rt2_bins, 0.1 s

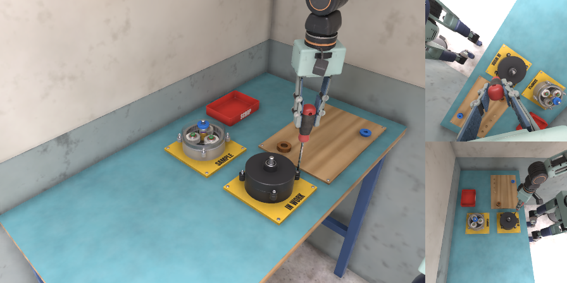R 441 37 1096, 0 0 -100, 65 76 0, 31. Base. Camera 83 720 1583, 56 -57 -60, -72 -70 -1

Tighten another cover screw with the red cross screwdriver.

0 128 128 126 128 128 125 255 128 128 128
